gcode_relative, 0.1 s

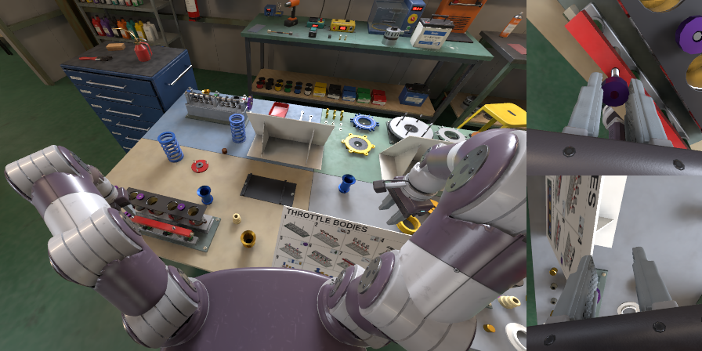R 289 -366 1074, 0 1 -100, 99 12 0, 38. L 373 517 908, 0 0 -100, 47 -88 0, 26. Base. Head 0 52. Camera 16 1 1604, 61 0 -79, 0 -100 0

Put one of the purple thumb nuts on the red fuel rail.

T2 G91 G1 X1.0 Y0.6 Z-3.8 A0.0 B0.0 C0.0 S0.1
